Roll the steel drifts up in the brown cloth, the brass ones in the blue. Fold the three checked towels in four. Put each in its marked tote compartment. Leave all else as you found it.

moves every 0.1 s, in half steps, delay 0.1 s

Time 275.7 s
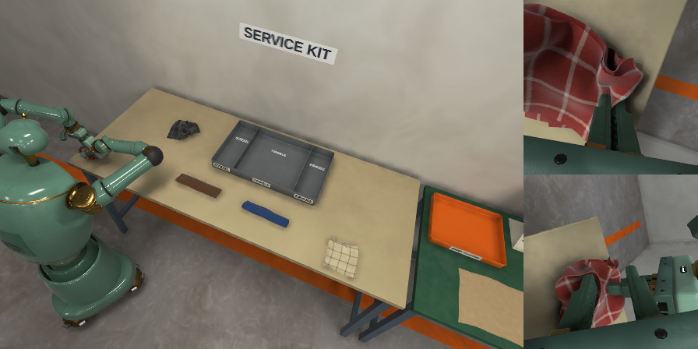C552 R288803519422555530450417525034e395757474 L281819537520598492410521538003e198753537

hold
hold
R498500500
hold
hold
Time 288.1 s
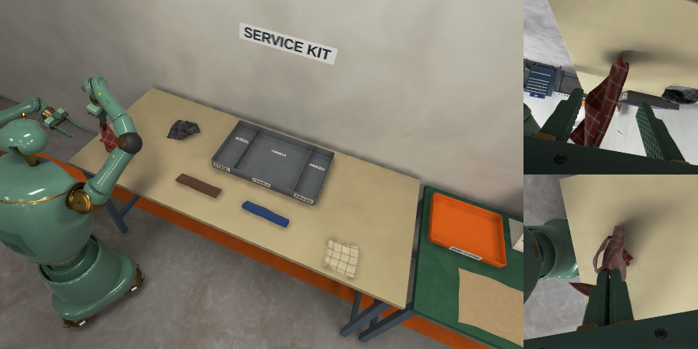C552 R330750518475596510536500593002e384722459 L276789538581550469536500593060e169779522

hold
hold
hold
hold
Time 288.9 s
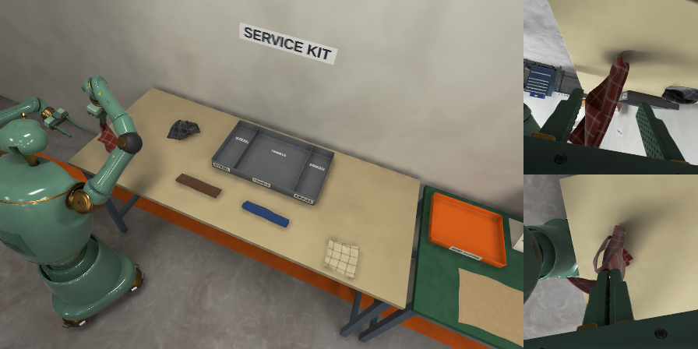C552 R330750518475596510536500593002e384722459 L276789538581550469536500593060e169779522

hold
hold
R504492501500512500500 L510480500497500493497
R508484503498526500500e498498498 L520460503496500487500
R510480504500530498500e496496497 L523452506494500485496
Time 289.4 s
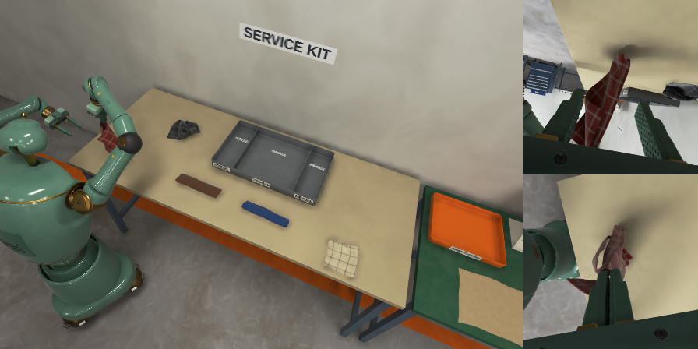C552 R331749518476596511542500591002e384722459 L277786538582547468536500593057e170779522

R510480504500530498500e498498498 L523452506494500485493
R510478502500530500500 L523452506494500485500
R510480502500530500500 L523456506496500485500
R508488503500530498500e498498498 L520468503496500489500
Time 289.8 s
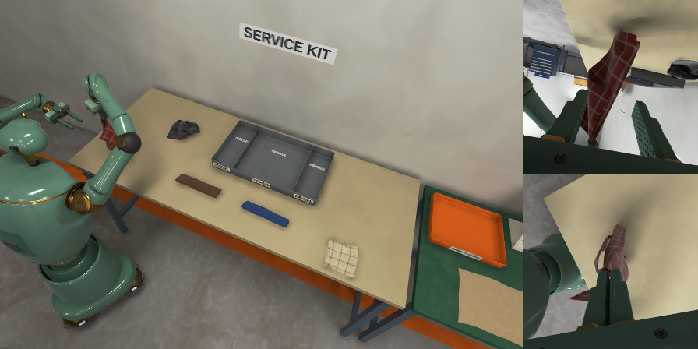C552 R333744519479597516561500579002e383721458 L283776540587537466536500593050e174779526

R506496503500528498500e503508507 L516480499497500493500
R506500503500528500500 L514486498499500496500
R506498503500530500500 L514486498499500496500
R504496503500530500500 L514486498499500496500
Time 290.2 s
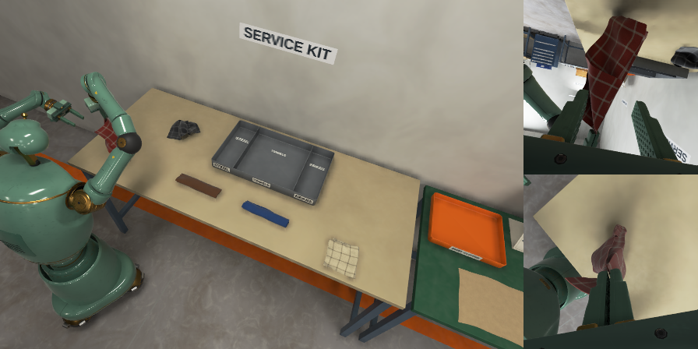C552 R335744520483597520577500564002e384721458 L286772540588532466536500593050e176779528

R504498503502528500500 L514488498499498496500
R506500503502530500500 L514488498499498496500
R506498501500530500500 L517486497499500496500
R506498501500530500500 L516486499499500496500e517510511
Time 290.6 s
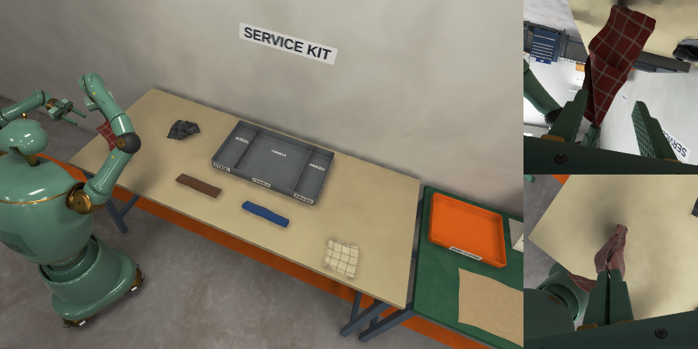C552 R336743521488596523590500545002e383721458 L290769540589529466536500593050e179780530

R506498503500528500500 L514486498499500496497e515512508
R506498503500528498500e497500506 L514488498499500496500e515508508
R504498501500530498500 L514486498499500496500
R506500503500530500500 L514488498499500496500
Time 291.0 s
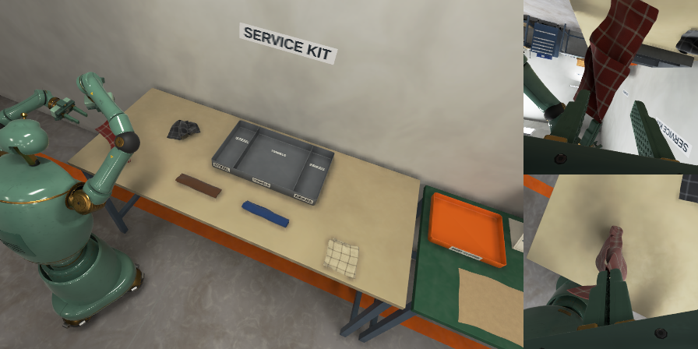C552 R337743522494597525597500524002e382720458 L293767539590526465536500593047e182781532

R506498503500530500500e495500505 L514486498499500496500
R506498501500528500500 L515486496499500496500e515506508
R506498501500528500500 L515486496499500496500e517506509
R506498501500530498500 L514486498
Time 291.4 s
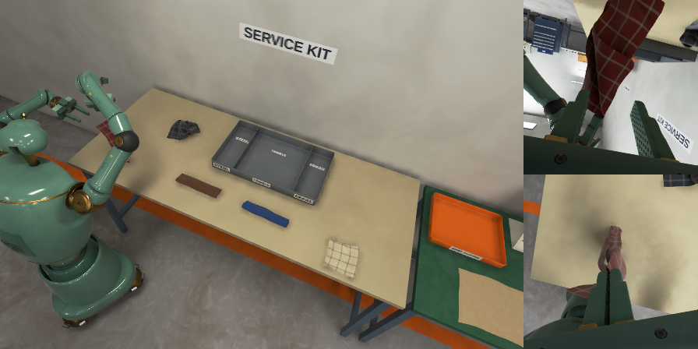C552 R338743522499597526600500502002e381720459 L296764539591523465536500593047e185782534

R504498501500530498500 L514486498499500496500
R506498501500530500500 L514486498499500496500
R506498501502530500500 L514486498499500496500
R506498501502528500500 L517486497499500496500
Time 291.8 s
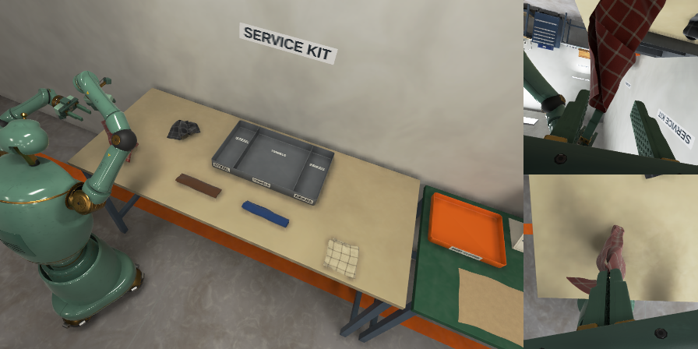C552 R340743523505597525598500479002e380718459 L300761539591520464536500593047e188782536

R504498501500526500500 L514488498499498496500
R502498500500518500500 L508492499
hold
R500500498
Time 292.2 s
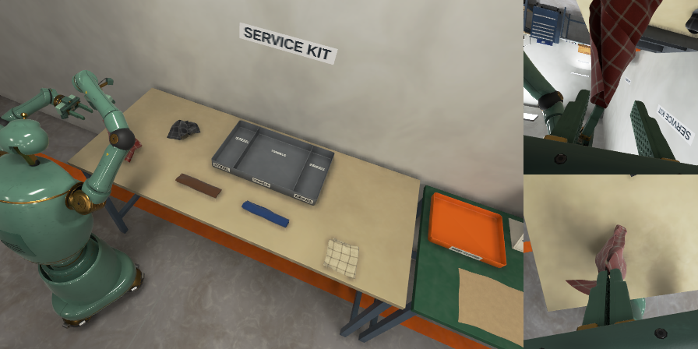C552 R340743524509597524593500464002e378717459 L302759539592518465536500593047e191782537

hold
hold
hold
hold
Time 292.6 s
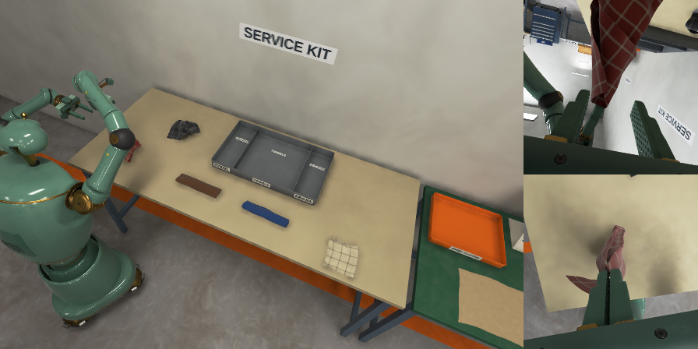C552 R340743523509597525593500464002e378717459 L302759539592518465536500593047e191782537

R500498498
hold
hold
hold
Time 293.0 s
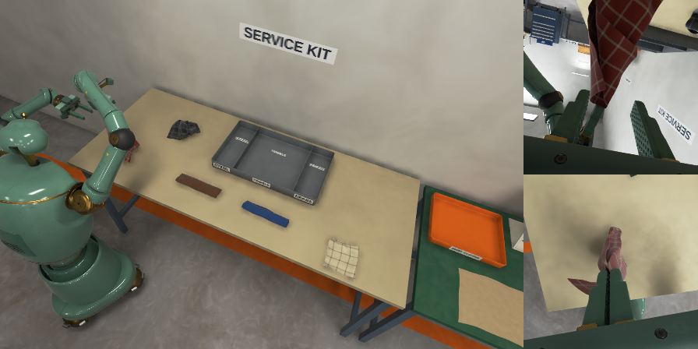C552 R340743523509597525593500464002e378717459 L302759539592518465536500593047e191782537

hold
hold
hold
hold
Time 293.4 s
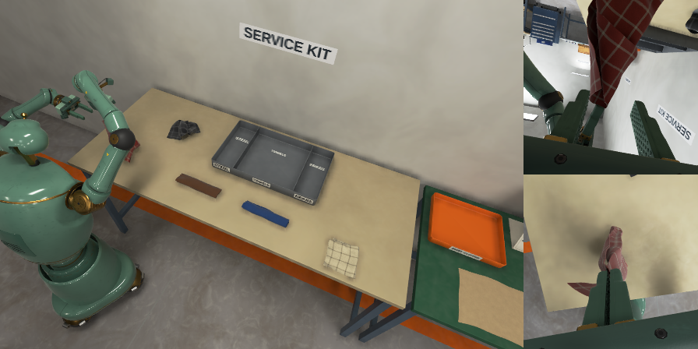C552 R340743523509597525593500464002e378717459 L302759539592518465536500593047e191782537

hold
hold
hold
hold
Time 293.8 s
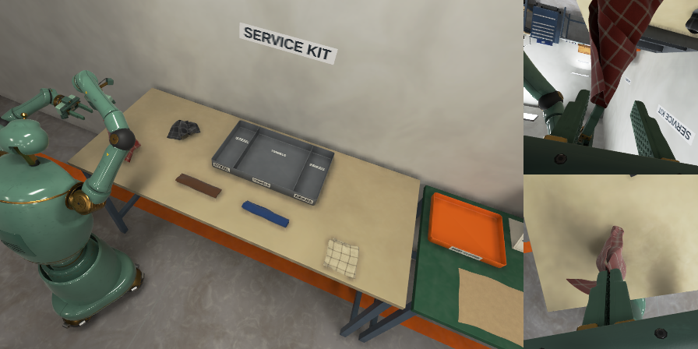C552 R340743523509597525593500464002e378717459 L302759539592518465536500593047e191782537

hold
hold
hold
hold
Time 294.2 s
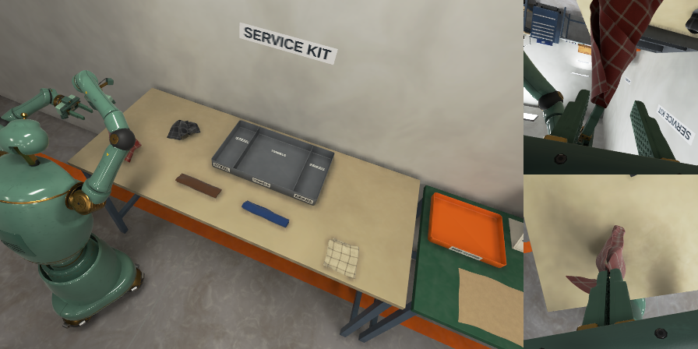C552 R340743523509597525593500464002e378717459 L302759539592518465536500593047e191782537

hold
hold
hold
hold
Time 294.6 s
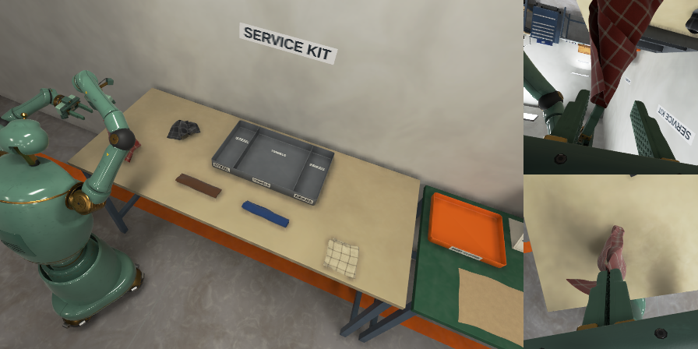C552 R340743523509597525593500464002e378717459 L302759539592518465536500593047e191782537

hold
hold
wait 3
L520496489500512498497
L540492478498522498496e567522525
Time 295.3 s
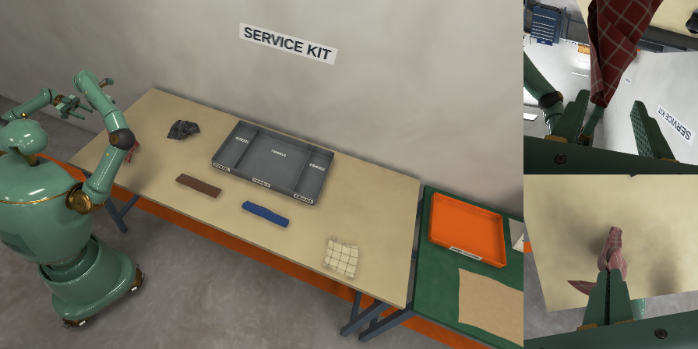C552 R340743523509597525593500464002e378717459 L302759539592517464536500593046e191782537

L550492476498524498500e583528525
L548494477498524498500e582524521
L546492477498524498500e584520517
L544492477498522498500e581518511
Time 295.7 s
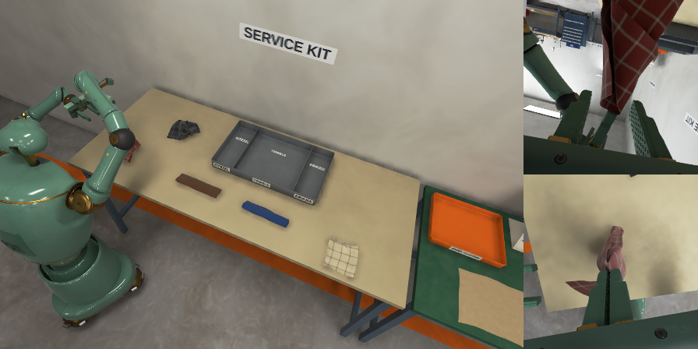C552 R340743523509597525593500464002e378717459 L313758534583515447554500584043e207787542

L536496477498514498500e558516503
L527500480e535514499
L521502483e527516498
L521504483e523512498
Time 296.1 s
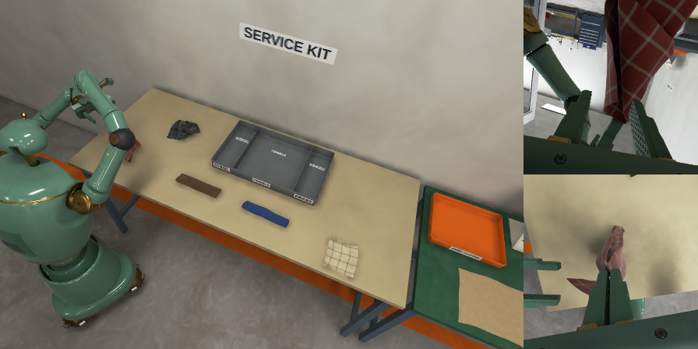C552 R340743523509597525593500464002e378717459 L320757530579514440561500579043e220790543

L523504481e516506499
L521502481e516502501
L521502481
L521504483
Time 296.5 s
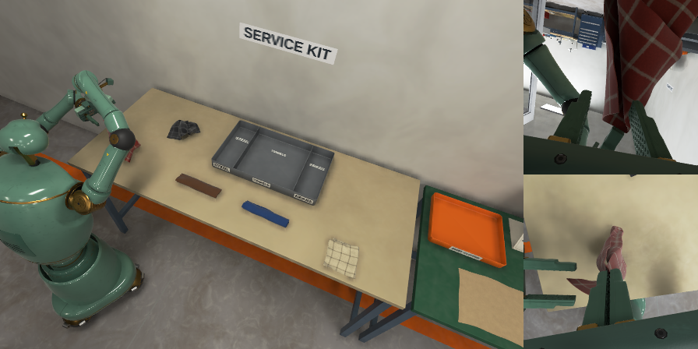C552 R341743523509597525593500464002e378717459 L325758526579514440561500580043e224792543

L512500488
hold
hold
hold
hold
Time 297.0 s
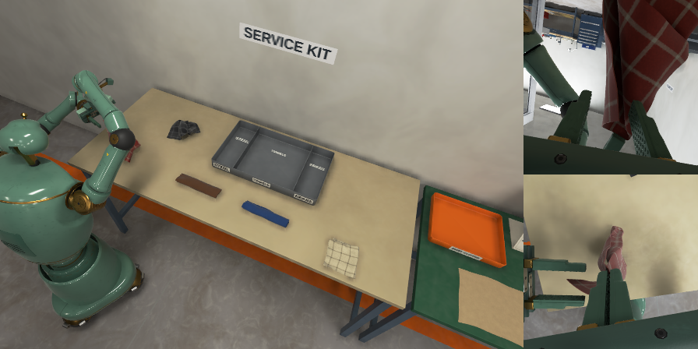C552 R340743523509597525593500464002e378717459 L327758524579514440560500580043e227792543

hold
hold
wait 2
L500500498500500500485
hold
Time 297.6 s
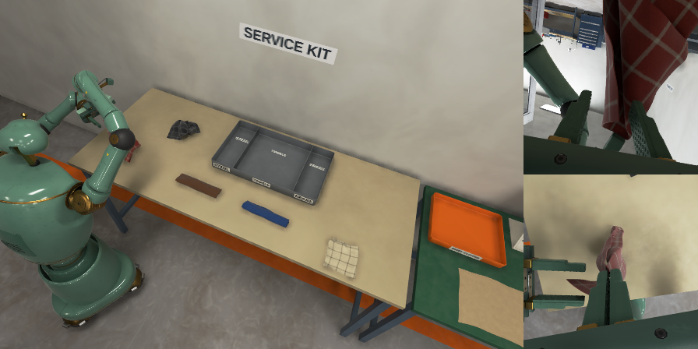C552 R340743523509597525593500464002e378717459 L327758524579514440560500580043e226792543

hold
hold
L498498500502500500486
hold
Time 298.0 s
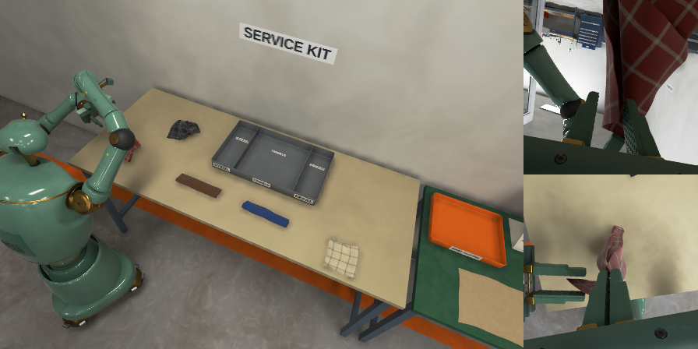C552 R340743523509597525593500464002e378717459 L327759524579514440560500580028e227792543

hold
L500500498500500500486
hold
hold
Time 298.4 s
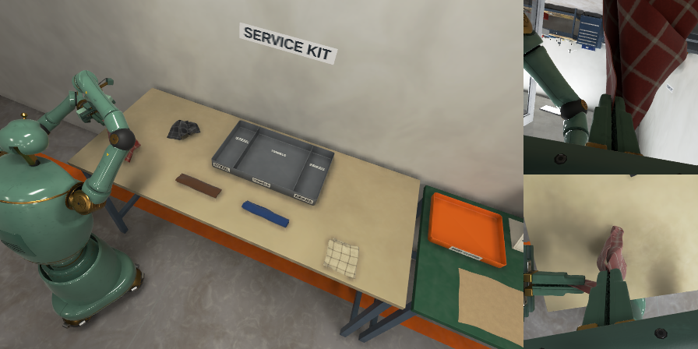C552 R340743523509597525593500464002e378717459 L327759524579514440560500580002e226792543

hold
hold
hold
hold
